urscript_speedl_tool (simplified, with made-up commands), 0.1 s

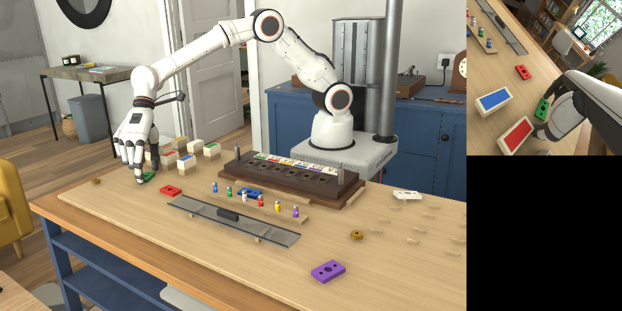R -297 485 1125, 0 100 0, -25 0 -97, 51, tips 21 16 176, 21 115 178, 9 62 106, -14 57 94, -30 55 85. Base. Camera 1358, -3 37 93, 100 7 0

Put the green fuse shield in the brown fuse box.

speedl(in_tool([0.000, 0.000, 0.000, 0.00, 0.00, 0.00]), a=5)
rq_move(158)
set_thumb([0.000, 0.000, 0.000])
set_index([0.000, 0.000, 0.000])
set_middle([0.000, 0.000, 0.000])
set_ring([0.000, 0.000, 0.000])
set_little([0.000, 0.000, 0.000])
set_base([0.000, 0.000, 0.00])
